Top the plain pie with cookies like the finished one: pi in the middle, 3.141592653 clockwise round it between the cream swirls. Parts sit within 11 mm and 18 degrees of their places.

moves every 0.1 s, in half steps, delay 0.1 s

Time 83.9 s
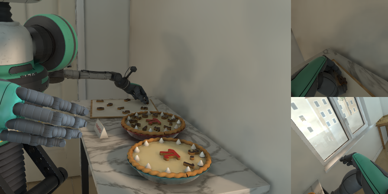C515 R467537361562539568575494435096t515488623i521606624m504606625r487607622l472604602e356576362 L504611639563575480470500405019t516477625i515431626m506457570r490458561l478460556e399563573

Lm500500502r500500502
L500498500m500499502r500500502l500500501
L500496500
L500488500r500501501
L496480501r500501501l501500501
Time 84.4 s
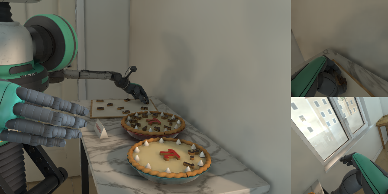C515 R467537361562539568575494435096t515488623i521606624m504606625r487607622l472604602e356576362 L504611639563575480470500405018t515476625i515430626m507456574r490458564l478460558e399563573

L487472498
L479472494r500501501l501501502e478506488
L476476492l500501501e479514483
L481482493500500500500e483514485
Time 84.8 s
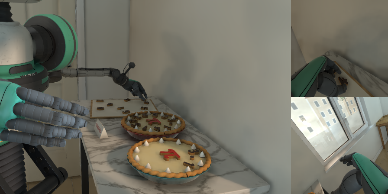C515 R467537361562539568575494435096t515488623i521606624m504606625r487607622l472604602e356576362 L501606638563576481470500405018t515476625i515431626m507456574r490460566l479460559e396562573

L489490496
hold
hold
L500484500500494502500
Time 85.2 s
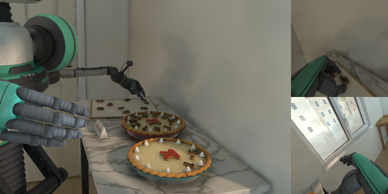C515 R467537361562539568575494435096t515488623i521606624m504606625r487607622l472604602e356576362 L499604637562576481470500405018t515476625i515431626m507456574r490460566l478461560e394564571

L502468498500484502500t500502500i500498500
L505468493501466504500
L509480490501448504500
L512492488501436506500i500499499
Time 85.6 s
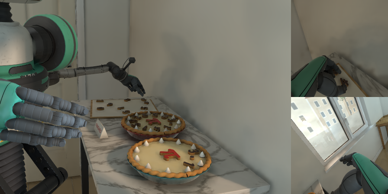C515 R467537361562539568575494435096t515488623i521606624m504606625r487607622l472604602e356576362 L499599637563577491485500401020t515477625i515429626m507456574r490460566l478461560e393565570

L514496489501430506500
L516498489499428506500
L516498489499428506500e581522500
L516500487499430506500e589508509
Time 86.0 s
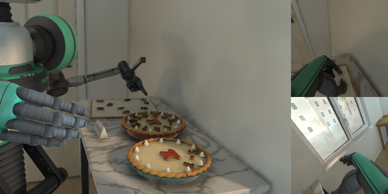C515 R467537361562539568575494434096t515488623i521606624m504606625r487607622l472604602e356576362 L502598636558579519533499405021t515478625i515428625m507456574r490460566l478461560e403575565

L518502489497430507500e599500509
L518508489497428507500e609496506
L518510489495428507500e614488503
L519520491495432505500e611482497
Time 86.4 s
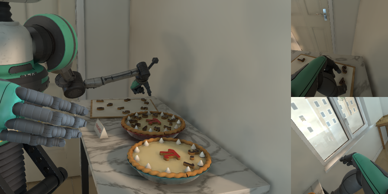C515 R467537361562539568575494434096t515488623i521606624m504606625r487607622l472604602e356576362 L504599635539582542573500432021t515478625i515428625m507456574r490460566l478461560e422576567

L517528491494438503500
L513534494496450503500
L507532495498466502500
L504522497498482502500
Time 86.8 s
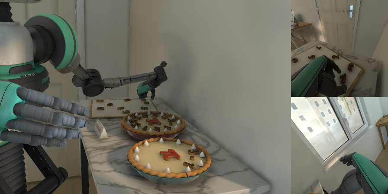C515 R467537361562539568575494434096t515488623i521606624m504606625r487607622l472604602e356576362 L506605634519584552594500466021t515478625i515428625m507456574r490460566l478461560e443572565

hold
hold
hold
L498500502
L497502505
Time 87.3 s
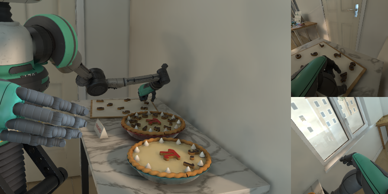C515 R467537361562539568575494435096t515488623i521606624m504606625r487607622l472604602e356576362 L506607634515584552596500471021t515478625i515428625m507456574r490460566l478461560e447571564

L495504507500502500500
L493504509
L493504509
L493504509
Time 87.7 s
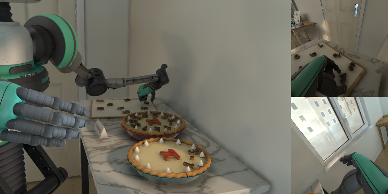C515 R467537361562539568575494435096t515488623i521606624m504606625r487607622l472604602e356576362 L505607635516584552595500470021t515478625i515428625m507456574r490460566l478461560e446571564

L495506507
L495508507
L497508505
L498510502
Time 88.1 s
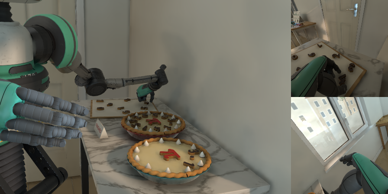C515 R467537361562539568575494435096t515488623i521606624m504606625r487607622l472604602e356576362 L504609637516584552595500470021t515478625i515428625m507456574r490460566l478461560e446571564

L500508500500502500500
L500508500
L500506500
L500506500
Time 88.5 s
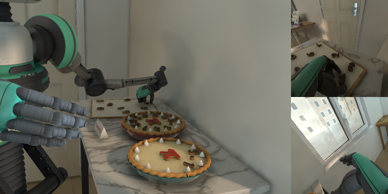C515 R467537361562539568575494435096t515488623i521606624m504606625r487607622l472604602e356576362 L504610637516584552595500469021t515478625i515428625m507456574r490460566l478461560e446572564

L500500500
hold
hold
hold
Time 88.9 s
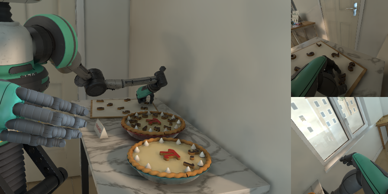C515 R467537361562539568575494435096t515488623i521606624m504606625r487607622l472604602e356576362 L504611637517584552595500469020t515478625i515428625m507456574r490460566l478461560e446572564

hold
hold
Lt500496499i500502500
Lt500494500i500504500
hold
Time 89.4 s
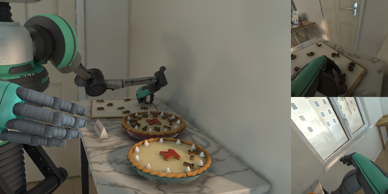C515 R467537361562539568575494435096t515488623i521606624m504606625r487607622l472604602e356576362 L504611637516584552595500469018t515476624i515429625m507456574r490460566l478461560e446572564

Li500504500
Lt499496500i499504500
Lt499495500
Lt499498500i500502500
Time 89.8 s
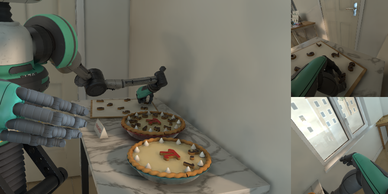C515 R467537361562539568575494435096t515488623i521606624m504606625r487607622l472604602e356576362 L504611637517584552595500469012t516472625i515433625m507456574r490460566l478461560e446572564

Lt500496499i501504499
Lt500493497i501508498m500500497r500500497l501500497
Li501508498
Lt500494499i501506499m500500497r500500497
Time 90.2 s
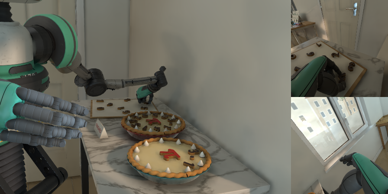C515 R467537361562539568575494435096t515488623i521606624m504606625r487607622l472604602e356576362 L504611637516584552595500469010t515470624i515434625m507456573r490460564l479461558e446572564

Lt500496499i501505499m500500497r500500497l500500498
Lm500500497r500499498
Ll500499498
Lr499499499
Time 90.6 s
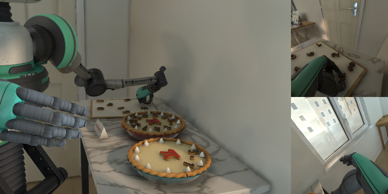C515 R467537361562539568575494435096t515488623i521606624m504606625r487607622l472604602e356576362 L504611637516584552595500469011t515471624i515434625m507456569r491460561l479461556e446572564

L500498500
L500486498
L499466494502502500500
L502440475506512497500
L505420448508524497500
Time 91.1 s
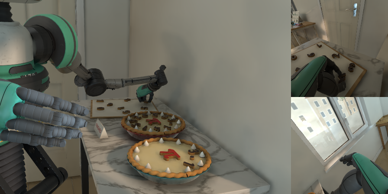C515 R467537361562539568575494435096t515488623i521606624m504606625r487607622l472604602e356576362 L504608637517584552595500469011t515471624i515434625m507456568r490459560l479460555e445572564

L510420417509540494500
L521434395511552494500t501494499e425526499
L528456380511560494500m500500499e426524494
L535474374509564492500t501493499i500506499m500500498r500499499l500500499e434518493
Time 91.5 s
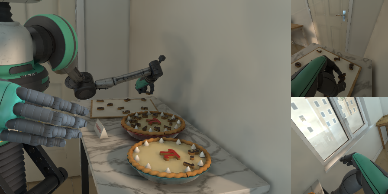C515 R467537361562539568575494435096t515488623i521606624m504606625r487607622l472604602e356576362 L507593622533580551584500446011t515471624i515434625m507456568r490459560l479460555e432577565

L539486374507566491500t501492498i501507498r500499498e439516490
L543494373505566491500i501508498m500500497r500499498l500499498e446510493
L545498373505566491500r500499498e455504496
L545502373503568491500i501508498m500499498r500499498e459498499
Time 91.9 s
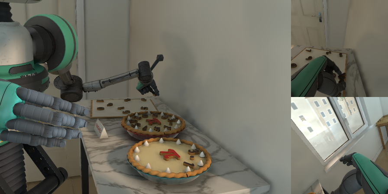C515 R467537361562539568575494435096t515488623i521606624m504606625r487607622l472604602e356576362 L515589596556574536553500415010t516470624i515434625m507456566r490458559l478459553e420580563

L543504373501568492500l500500499e462496502
L541502373499568492500e468492505
L537502370499568494500e475488510
L532502369499568496500e484486513
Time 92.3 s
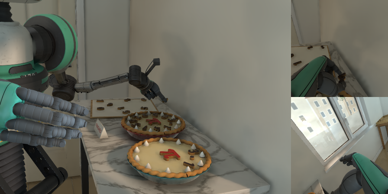C515 R467537361562539568575494435096t515488623i521606624m504606625r487607622l472604602e356576362 L524589570570571508511500401010t516470624i515434625m507455564r490458557l478459552e413579564

L526502368497568496500e493482517
L524502366498568498500e504478522
L518502365498568500500e516476524
L513502364500568502500e529472526
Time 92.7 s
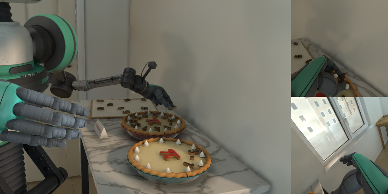C515 R467537361562539568575494435096t515488623i521606624m504606625r487607622l472604602e356576362 L529589542568569476466500406010t516470624i515434625m507455564r490457557l478459552e412575567

L509502364501566504500e543470527
L507500363501566504500e559466526
L501500362503564506500e573464524
L498500360505564505500e587460520
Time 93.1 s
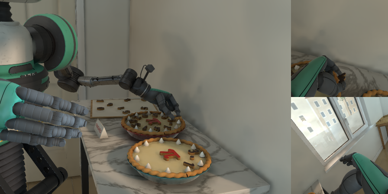C515 R467537361562539568575494434096t515488623i521606624m504606625r487607622l472604602e356576362 L530589514549571450428500430010t516470624i515434625m507455564r490457557l478459552e420570572

L496500359507564505500e599458509
L496502359507564505500
L496506359509564503500
L496508361509564503500
